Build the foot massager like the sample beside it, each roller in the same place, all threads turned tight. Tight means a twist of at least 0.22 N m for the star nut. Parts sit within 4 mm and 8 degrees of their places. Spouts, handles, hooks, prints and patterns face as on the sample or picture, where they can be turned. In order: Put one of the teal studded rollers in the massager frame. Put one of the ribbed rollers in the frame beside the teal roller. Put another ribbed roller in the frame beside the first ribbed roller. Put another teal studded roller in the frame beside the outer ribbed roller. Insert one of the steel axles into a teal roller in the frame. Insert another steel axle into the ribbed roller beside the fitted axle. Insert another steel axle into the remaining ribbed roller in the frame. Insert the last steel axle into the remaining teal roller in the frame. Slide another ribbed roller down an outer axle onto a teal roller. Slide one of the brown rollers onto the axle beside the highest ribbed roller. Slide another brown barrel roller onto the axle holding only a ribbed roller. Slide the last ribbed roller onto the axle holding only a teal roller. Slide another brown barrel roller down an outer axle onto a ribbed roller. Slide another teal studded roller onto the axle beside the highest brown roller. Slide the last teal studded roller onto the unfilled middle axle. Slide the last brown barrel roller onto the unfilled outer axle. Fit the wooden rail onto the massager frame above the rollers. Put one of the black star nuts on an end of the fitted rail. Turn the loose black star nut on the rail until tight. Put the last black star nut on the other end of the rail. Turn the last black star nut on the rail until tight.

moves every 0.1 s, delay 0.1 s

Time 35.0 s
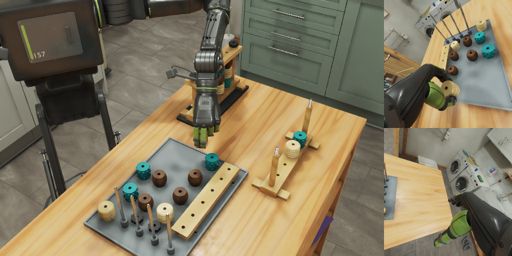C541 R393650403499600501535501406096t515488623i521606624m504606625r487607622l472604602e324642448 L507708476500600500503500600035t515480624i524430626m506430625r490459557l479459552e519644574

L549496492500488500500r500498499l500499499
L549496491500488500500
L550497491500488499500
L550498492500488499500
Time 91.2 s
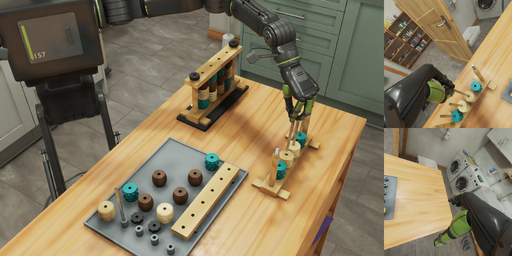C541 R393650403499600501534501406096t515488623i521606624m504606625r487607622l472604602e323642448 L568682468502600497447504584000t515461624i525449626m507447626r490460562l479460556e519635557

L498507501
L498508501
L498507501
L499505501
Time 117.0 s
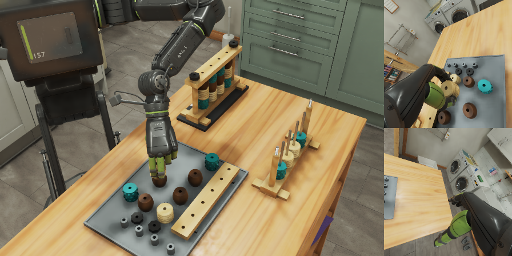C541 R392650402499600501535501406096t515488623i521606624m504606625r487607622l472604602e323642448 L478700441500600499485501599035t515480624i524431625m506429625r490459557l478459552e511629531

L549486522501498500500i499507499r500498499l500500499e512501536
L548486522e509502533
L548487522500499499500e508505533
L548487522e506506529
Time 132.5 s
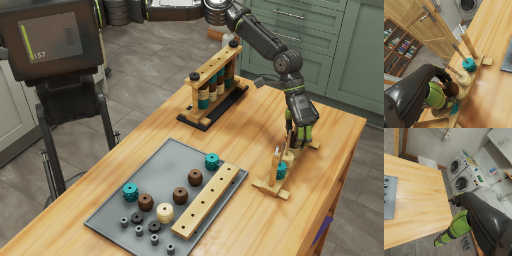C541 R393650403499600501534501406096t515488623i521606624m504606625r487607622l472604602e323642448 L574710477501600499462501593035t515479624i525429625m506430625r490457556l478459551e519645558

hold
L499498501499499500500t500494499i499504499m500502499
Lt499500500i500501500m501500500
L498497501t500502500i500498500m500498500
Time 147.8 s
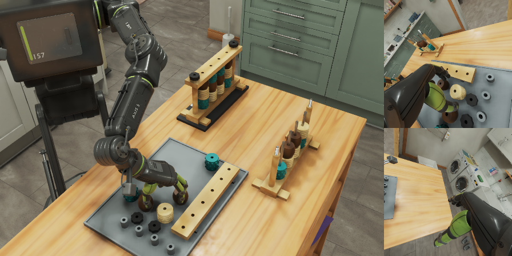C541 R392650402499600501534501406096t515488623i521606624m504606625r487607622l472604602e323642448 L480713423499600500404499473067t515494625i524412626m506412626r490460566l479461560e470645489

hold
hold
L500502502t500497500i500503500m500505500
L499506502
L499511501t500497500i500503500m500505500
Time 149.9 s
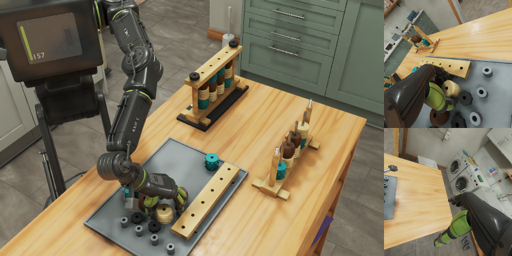C541 R392650402499600501534501406096t515488623i521606624m504606625r487607622l472604602e323642448 L480725422499600500404500473055t515488624i524419626m506418625r490460566l479461560e466653488

hold
Lt500495500i500505500m500505500
L500498502500499500500m500505500
Lt500495500i500505500m500505500
Lt500496500i500506500m500505500
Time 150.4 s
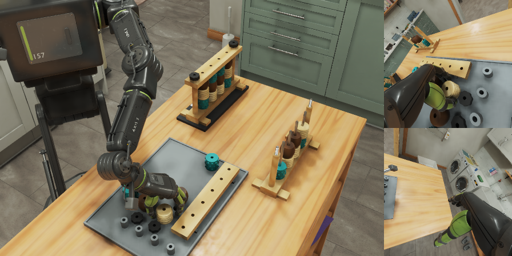C541 R392650402499600501534501406096t515488623i521606624m504606625r487607622l472604602e323642448 L480724422500600500404500472046t515484624i524423626m506423626r490460566l479461560e466653488

Lt500496500i500506500m500505500
Lt500496500i500506500m500505500
Lt500496500m500505500
Lt500501500i500501500m500506500
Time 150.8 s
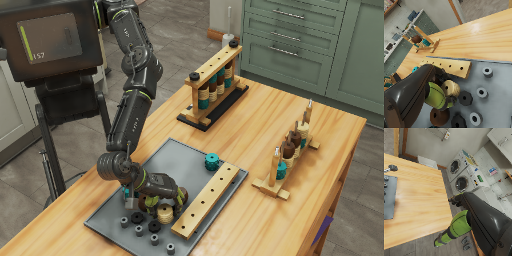C541 R392650402499600501534501406096t515488623i521606624m504606625r487607622l472604602e323642448 L480724422500600500404500472037t515481624i524429626m506429626r490460566l479461560e466653488

Lt500499500i500503500m500501500
Lt500493499i499505499m500502499r500500499l500500499
L500495502t501487498i499507498m500503498r500500497l501500497
L501490503499501500500t501486498m500504498
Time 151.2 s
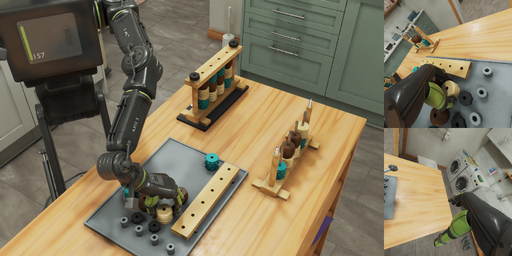C541 R392650402499600501534501406096t515488623i521606624m504606625r487607622l472604602e323642448 L480724422500600500404500472036t515481624i524430626m506431626r490460565l479461559e466653488

L503481503i499507498m500505498r500500497l501499497e506487500
L507474505500502500500t501487498r500500497l501499497e510480503
L516468509500505500500i499508499r500500497
L525467513500509500500t501486498r500500497l500500498
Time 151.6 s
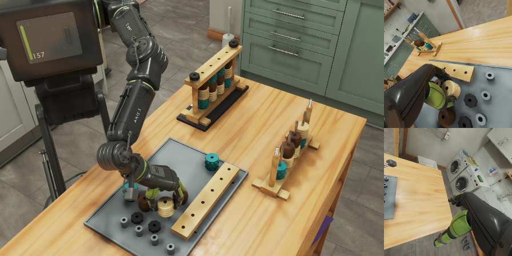C541 R392650402499600501535501406096t515488623i521606624m504606625r487607622l472604602e323642448 L482716423500600500403500475035t515480624i524430625m506431625r490460561l479460555e470647489

L529470514500514500500t501486497r500500497l500500498
L529474515500517500500m500506499l500500498
L529477515500518500500i499509498r500499498l500499498
L528480514500518500500e529481527
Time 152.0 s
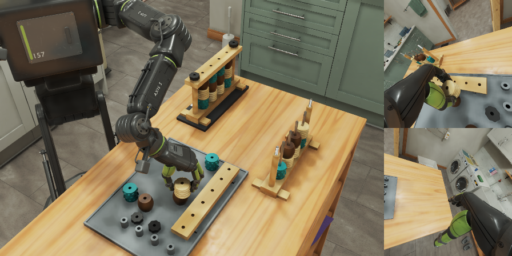C541 R392650402499600501535501406096t515488623i521606624m504606625r487607622l472604602e323642448 L494704429500600499400500496034t515480624i524430626m507431625r491460558l479460553e485636499

L528481513500518500500
L528482513500518500500r499499499l500499499
L528482513500518500500
L529483514500518500500
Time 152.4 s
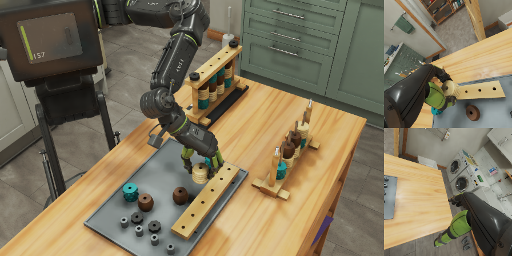C541 R392650402499600501534501406096t515488623i521606624m504606625r487607622l472604602e323642448 L506697434500600500403500523034t515480624i524430626m507431626r490459557l478459551e498629511

L529484513500518500500m499506498r500498499
L529484513500518500500
L529484513500519500500e516497530
L529485514500519500500
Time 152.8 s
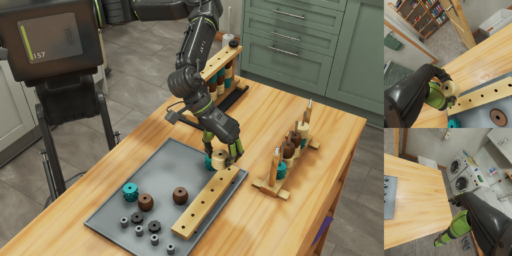C541 R393650402499600501534501406096t515488623i521606624m504606625r487607622l472604602e323642448 L519690440500600500413500548034t515480624i524430626m506431626r490457556l478458551e508627526

L529486514500518499500
L530486513499518499500
L530487513500518500500
L530487513500518500500
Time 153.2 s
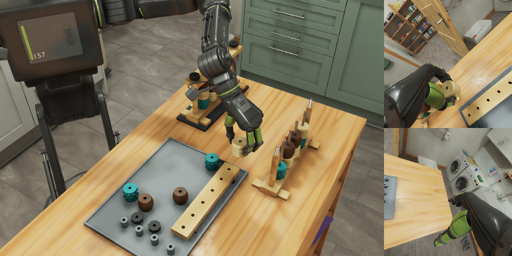C541 R393650403499600501534501406096t515488623i521606624m504606625r487607622l472604602e324642448 L534684446500600499431501573034t515480624i524430626m506431625r490457556l478458551e515629541

L530487513500519500500
L531487513500519499500
L534487514500517499500
L535487515500514499500e501503502
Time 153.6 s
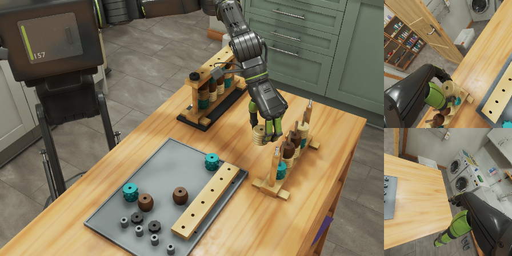C541 R393650403499600501534501406096t515488623i521606624m504606625r487607622l472604602e324642448 L546680451501600499450501587034t515480624i524430626m506431625r490457556l478458551e516631547

L532489514500510500500e500502496
L526491511500506500500e499502493
L517494507500503499500e499502493
L509495504e499500495
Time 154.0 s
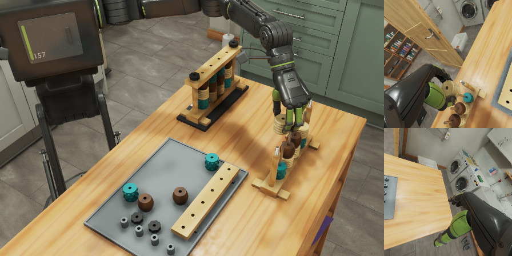C541 R393650403499600501534501406096t515488623i521606624m504606625r487607622l472604602e323642448 L559676456500600499462501592034t515480624i524430626m506431625r490457556l478458551e517632547

L503497503
hold
hold
hold
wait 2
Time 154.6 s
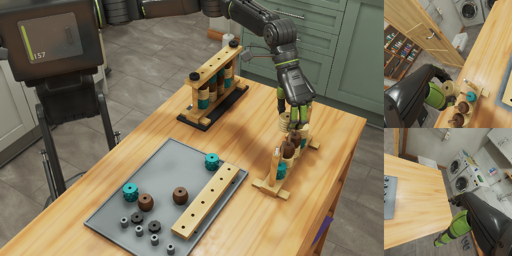C541 R393650403499600501534501406096t515488623i521606624m504606625r487607622l472604602e323642448 L561676457501600499462501592034t515480624i524430626m506431625r490457556l478458551e517632547

L497498500500501500500
L496498499
L497498500500500500500
hold
hold
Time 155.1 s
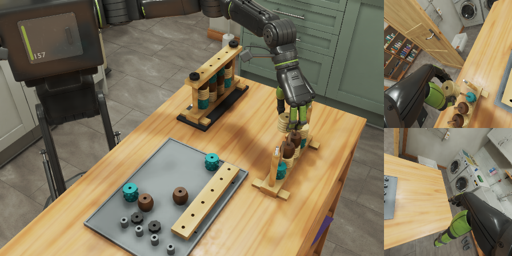C541 R393650403499600501534501406096t515488623i521606624m504606625r487607622l472604602e323642448 L561676456501600499462501593034t515480624i524430626m506431625r490457556l478458551e517632546

L498501501
L499506501501500500500
L499514501
L499519501502500500500
L499520501
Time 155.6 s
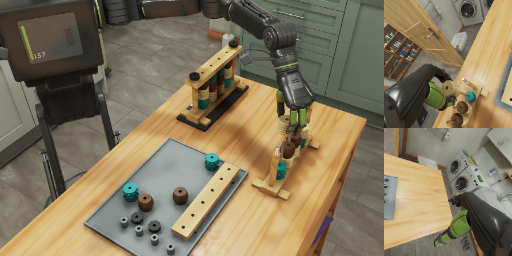C541 R393650403499600501534501406096t515488623i521606624m504606625r487607622l472604602e323642448 L561679456501600500462500593034t515480624i524430626m506431625r490457556l478458551e517634546

L499519501
L498518501
L498518502
L498523501
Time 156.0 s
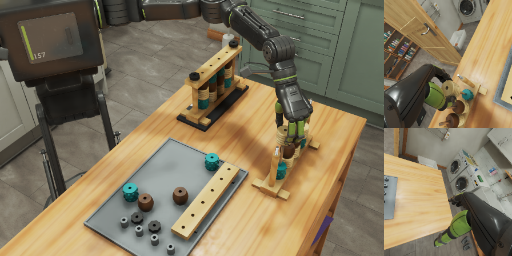C541 R393650402499600501534501406096t515488623i521606624m504606625r487607622l472604602e324642448 L561688456500600501462499593034t515480624i524430626m506431625r490457556l478458551e517637545

L499528501
L499530501e499509495
L498529501
L498525501
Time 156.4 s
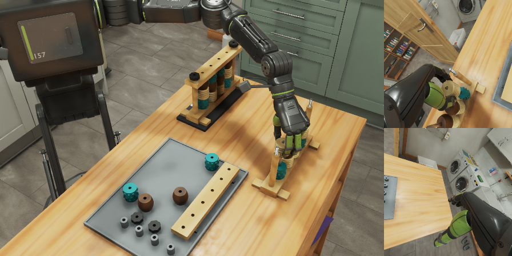C541 R393650403499600501534501406096t515488623i521606624m504606625r487607622l472604602e323642448 L561701456501600501462499593034t515480624i524430626m506431625r490457556l478458551e517642544

L498520501
L498513501
L498508501
hold
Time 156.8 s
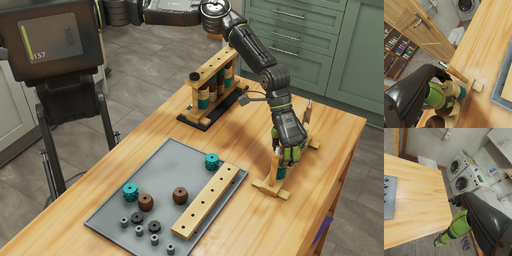C541 R393650403499600501534501406096t515488623i521606624m504606625r487607622l472604602e323642448 L561709456501600501462499593034t515480624i524430626m506431625r490457556l478458551e517645544

hold
hold
Lt501493499i499505499m500503499
L498498501500499499500t500501500i500501500m500501500
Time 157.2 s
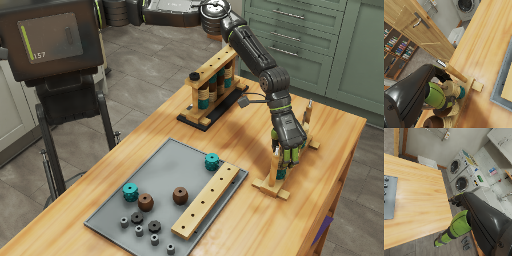C541 R393650403499600501534501406096t515488623i521606624m504606625r487607622l472604602e323642448 L561710456501600501462499593035t515480624i524430626m506431625r490457556l478458551e517645544

Lt500502500i500498500m500498500
L499497501500500500500t500503500i500495500m500495500
L499494501t500509500i500487500m500487500r500501502l500501501
L498490501t500514500i500483499m500483500r500503503l501503503
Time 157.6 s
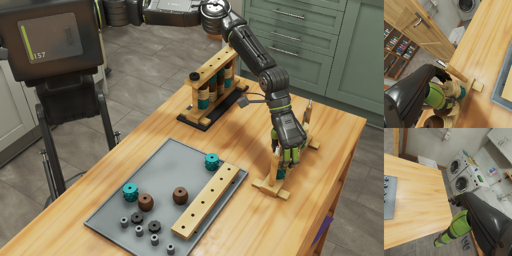C541 R393650403499600501534501406096t515488623i521606624m504606625r487607622l472604602e323642448 L561710456501600501462499592045t515485624i524424626m506425626r490457556l478459551e517645544

L498481501t500509500i500488499r500502506l500502505
L498472501r500501504
L498462500m500499500l500500502
L498456500r500500502l500499503e499484498
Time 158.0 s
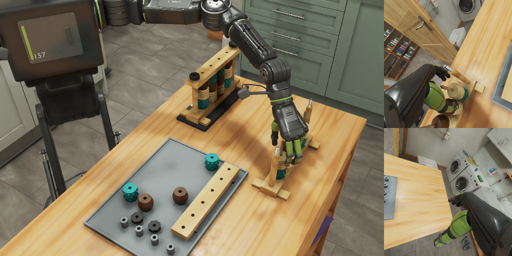C541 R393650403499600501534501406096t515488623i521606624m504606625r487607622l472604602e323642448 L561701456501600501462499592067t514494624i524412625m506412626r490460561l478461556e517643545

L497456501500501500500e498482499
L493460500500502500500r500500502l501500502
L484470497500504500500r500500502l501500501
L474480494500506500500r500500502
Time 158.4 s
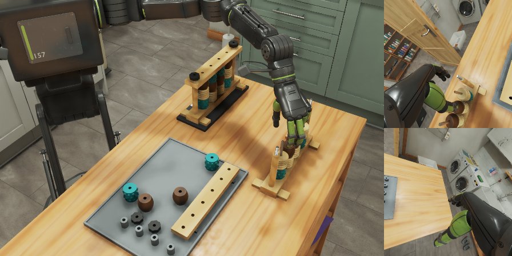C541 R393650403499600501534501406096t515488623i521606624m504606625r487607622l472604602e323642448 L559684456501600501464499593067t514494624i524412625m506413626r490460564l478460558e517636546

L464491491500508500500r500500502l500500501
L455499489500511500500
L451508488500513501500e499499498
L449514488500514501500
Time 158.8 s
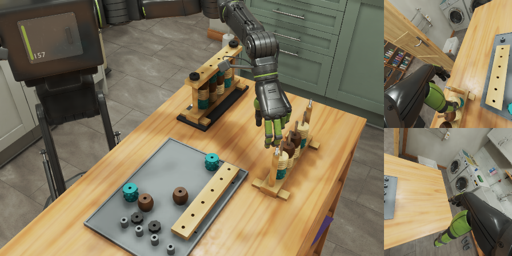C541 R393650403499600501534501406096t515488623i521606624m504606625r487607622l472604602e323642448 L543682451501600501477499597067t514494624i524412625m506413626r490460566l478460559e517634547

L450518488499515500500
L451520488499515500500
L453523489500514501500
L453524489500514501500e496505484
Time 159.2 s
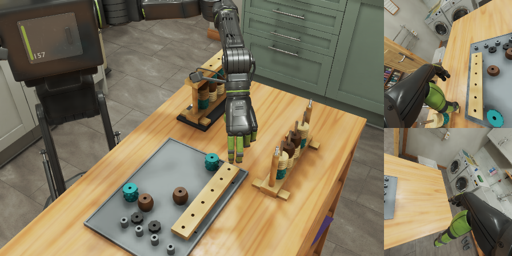C541 R393650403499600501534501406096t515488623i521606624m504606625r487607622l472604602e324642448 L523691446501600500499500600067t514494624i524412625m506413626r490460566l478460559e517636546

L454525489499514501500
L455525490499514501500
L457526491499512501500
L461526491500510500500
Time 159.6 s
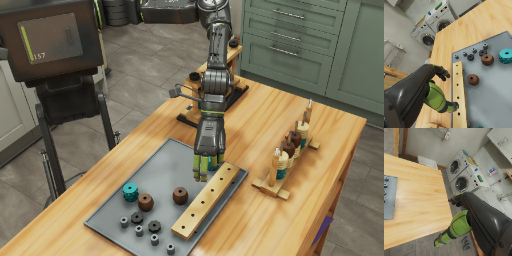C541 R393650402499600501534501406096t515488623i521606624m504606625r487607622l472604602e324642448 L504702440500600500519500598067t514494624i524412625m506413626r490460566l478460559e515639539

L468522493500507500500
L475517495499504500500e494504484
L483511497
L489506499
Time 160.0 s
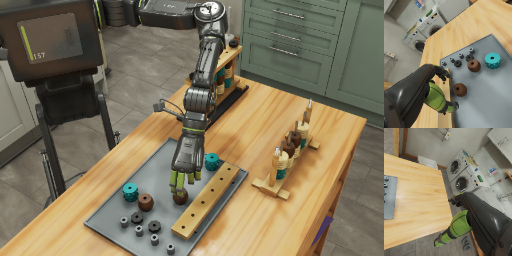C541 R393650402499600501535501406096t515488623i521606624m504606625r487607622l472604602e324642448 L492711437500600499528501596067t514494624i524412625m506413626r490460566l478460559e513642532

L495503501
hold
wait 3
L500499501
hold
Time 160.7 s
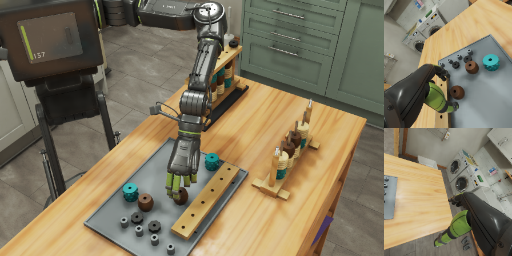C541 R393650402499600501534501406096t515488623i521606624m504606625r487607622l472604602e323642448 L490713437500600499528501596067t514494624i524412625m506413626r490460566l478460559e513642531

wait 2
L499501501t501495500i500506500m500505500
L499505501
L499511500t500495500i500506500m500505500
L499516500501500500500t500496500i500505500m500505500
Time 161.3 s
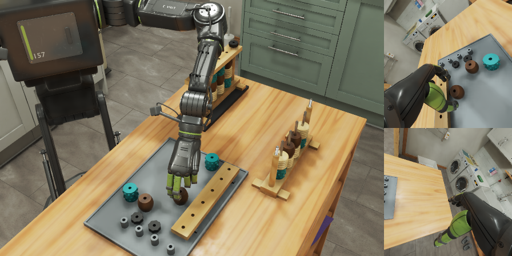C541 R393650403499600501534501406096t515488623i521606624m504606625r487607622l472604602e323642448 L490714437500600499528501596059t515491624i524417625m506417626r490460566l478460559e513643531

L500519501t500496500i500505500m501505500
L499518501t500496500i500505500m501505500
L499513501t500496500i500505500m500506500
L499507501t500496500i500505500m500506500
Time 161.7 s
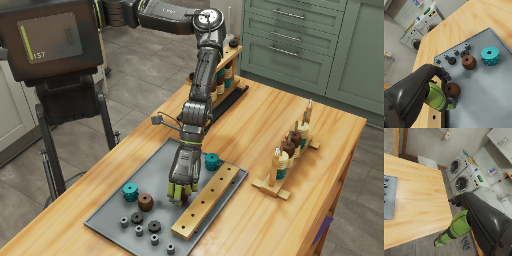C541 R393650402499600501534501406096t515488623i521606624m504606625r487607622l472604602e323642448 L490722436500600500528500596048t515486624i524423625m507422626r490460566l478460559e512647529

L500503501t500496500i500505500m500506500
L499500501t500496500i500505500m500506500
Lt500496500i500505500m500506500
Lt500501500i500502500m500501499
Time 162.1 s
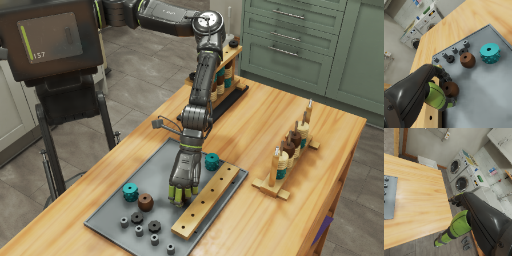C541 R393650403499600501535501406096t515488623i521606624m504606625r487607622l472604602e323642448 L490724436500600500527500596038t515482625i524429625m506430626r490460566l478460559e512648528

L499498501t500494499m500502499
L499494501t501489498i499503499m500504498r500500497l501500498
L500489501t501485497i499505499m500506498
L502481502t501487498r500500497l501500497
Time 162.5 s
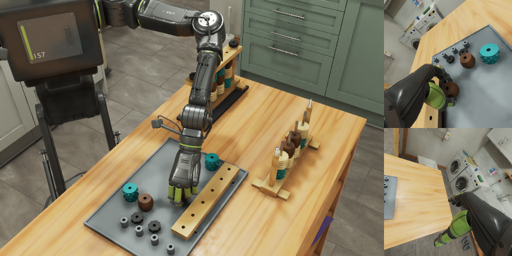C541 R393650402499600501534501406096t515488623i521606624m504606625r487607622l472604602e323642448 L490723436500600500528500596035t515481624i524430625m506431625r490460564l479460558e512647529

L506474505t501487498i499507499m500507498r500500497e503488508
L517469511500498500500l500500498e506485514
L527469517500497500500r500500497l500500498
L536471521500494500500
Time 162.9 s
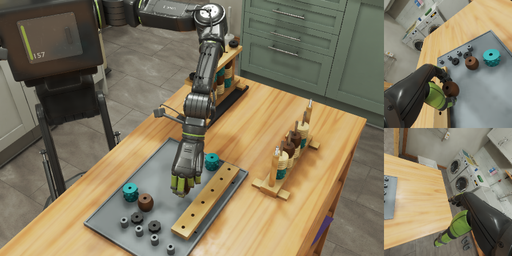C541 R392650402499600501534501406096t515488623i521606624m504606625r487607622l472604602e323642448 L496712439500600500526500597035t515480624i524430626m507431625r490460561l479460556e515642536

L540472523500492500500i499507498r500499497l500499498
L543475524500491500500
L543477524500491500500r500499498l500499498
L543479524500491500500e504494524
